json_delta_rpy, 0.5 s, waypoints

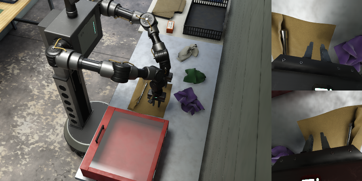R 617 -93 54, -1 0 -100, -100 -6 1, 25. L 608 81 54, 0 0 -100, 100 5 0, 25. Base. Camera 928 -1167 1545, -25 59 -77, 93 36 -3

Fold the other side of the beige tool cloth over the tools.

{"right": {"position": {"x": 40.7, "y": -4.5, "z": -33.3}, "rotation": {"roll": 0.0, "pitch": -0.1, "yaw": 0.0}, "grip": 0.20}, "left": {"position": {"x": 38.1, "y": 10.7, "z": -33.8}, "rotation": {"roll": 0.0, "pitch": -0.1, "yaw": 0.0}, "grip": 0.20}}
